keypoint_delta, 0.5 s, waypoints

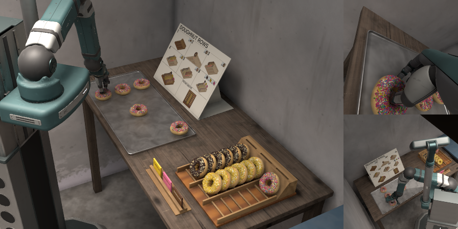R -305 1097 1766, 7 100 -1, 13 0 99, 21, tips 15 22 124, 15 72 126, 7 43 74. Base. Camera 1903, 1 57 82, 100 -1 0

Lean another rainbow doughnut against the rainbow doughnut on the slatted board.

R500500500501500508499500492t499503500i500493499m500500500 B500500500
